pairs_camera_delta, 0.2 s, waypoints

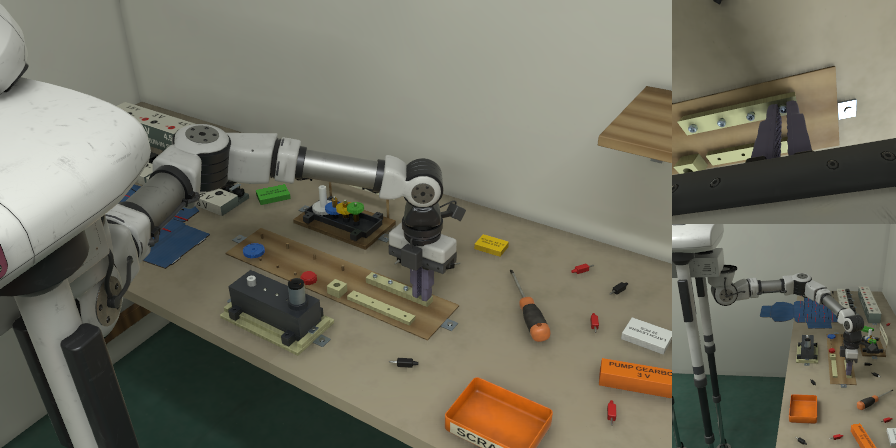R 155 121 1377, 6 84 53, 80 28 -53, 8. Camera 892, -6 -84 -55

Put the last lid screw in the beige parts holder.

position x=+0 y=+0 z=+0 grip=+9
